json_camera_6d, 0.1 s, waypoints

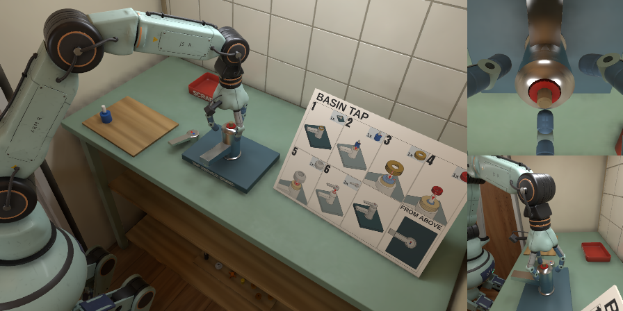R -7 -79 1086, 0 72 69, -40 -63 66, 69, tips 0 -43 147, 37 21 147, -37 22 147. Base. Camera 823, 0 -72 -69
{"arm": {"position": [-0.007, -0.079, 1.086], "rotation": [-0.916, 0.281, -0.288, -0.402, -0.633, 0.662], "gripper": 0.069, "thumb": [0.000, -0.043, 0.147], "index": [0.037, 0.021, 0.147], "middle": [-0.037, 0.022, 0.147]}, "base": [0.000, 0.000, 0.000]}

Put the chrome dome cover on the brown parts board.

{"arm": {"position": [-0.008, -0.076, 1.090], "rotation": [-0.917, 0.281, -0.282, -0.398, -0.634, 0.663], "gripper": 0.069, "thumb": [0.000, -0.043, 0.147], "index": [0.037, 0.021, 0.147], "middle": [-0.037, 0.022, 0.147]}, "base": [0.000, 0.000, 0.000]}
